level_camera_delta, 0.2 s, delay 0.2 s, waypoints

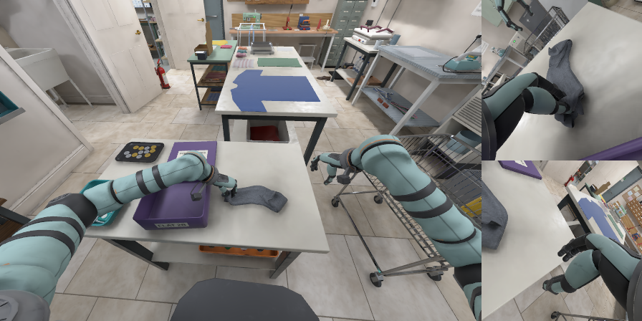R 262 427 335, 0 100 0, -34 0 94, 49, tips 13 8 105, 18 70 105, 3 69 105. L -49 525 321, 0 100 0, -98 0 -22, 0, tips 14 -34 106, 18 -49 106, 4 -44 108. Base. Head 6 41. Camera 544, -1 73 69, 100 1 0

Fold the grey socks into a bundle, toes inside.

R509499499500500500506t500495500i500505500m500506500 L503489501500500500501t500483494i499509497m500508496 B500500500 E501500
